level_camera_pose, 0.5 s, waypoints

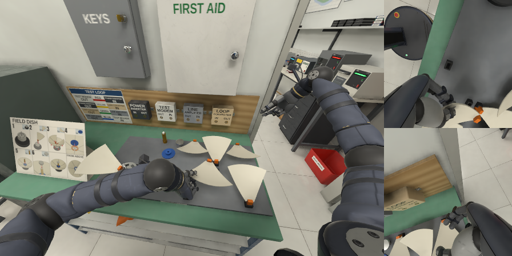R 353 318 549, -80 60 -4, 47 66 58, 41, tips 15 19 124, 23 75 125, 6 75 125, -10 40 66, -22 39 60. L 6 446 283, 58 40 71, 18 -91 37, 0, tips 15 -40 124, 23 -51 125, 7 -53 125, -10 -43 56, -22 -41 51. Base. Camera 1468, 0 61 79, 100 0 0
R588580387420560496547566558041t500500500i500500500m500500500r500500500l500500500 L501612321558540571518409537000t500500500i500500500m500500500r500500500l500500500 B500500500

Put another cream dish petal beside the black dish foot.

R588579387421561496548566558041 L453605319572540557522409536001t504479491i498509496m498510495r500501500l501500500
